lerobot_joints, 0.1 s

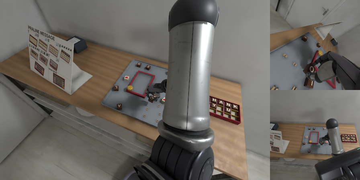R joints 147 31 -54 124 -88 48 22, 309 -396 870, 4 1 -100, 97 24 4, 14, tips 13 21 105, 12 57 106, 6 37 57, -8 35 51. Torso joints 760. Base. Head -46 52. Camera 103 -57 1426, 43 -44 -78, -72 -70 0
{"j1.pos": 147.4, "j2.pos": 30.8, "j3.pos": -54.4, "j4.pos": 123.8, "j5.pos": -88.3, "j6.pos": 47.7, "j7.pos": 21.9, "grip.pos": 17, "thumb_x.pos": 12.7, "thumb_y.pos": 20.8, "thumb_z.pos": 105.0, "index_x.pos": 12.3, "index_y.pos": 57.4, "index_z.pos": 105.6, "middle_x.pos": 5.6, "middle_y.pos": 36.7, "middle_z.pos": 56.9, "ring_x.pos": -8.0, "ring_y.pos": 35.1, "ring_z.pos": 50.7, "t1.pos": 759.7, "forward.pos": 0.0, "left.pos": 0.0, "turn_left.pos": 0.0, "pan.pos": -45.9, "tilt.pos": 51.6}

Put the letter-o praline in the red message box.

{"j1.pos": 148.4, "j2.pos": 30.4, "j3.pos": -56.7, "j4.pos": 124.5, "j5.pos": -88.3, "j6.pos": 48.4, "j7.pos": 22.7, "grip.pos": 0, "thumb_x.pos": 13.5, "thumb_y.pos": 27.4, "thumb_z.pos": 104.1, "index_x.pos": 13.7, "index_y.pos": 51.2, "index_z.pos": 104.5, "middle_x.pos": 5.6, "middle_y.pos": 36.7, "middle_z.pos": 56.8, "ring_x.pos": -8.0, "ring_y.pos": 35.3, "ring_z.pos": 50.5, "t1.pos": 759.8, "forward.pos": 0.0, "left.pos": 0.0, "turn_left.pos": 0.0, "pan.pos": -45.8, "tilt.pos": 51.6}
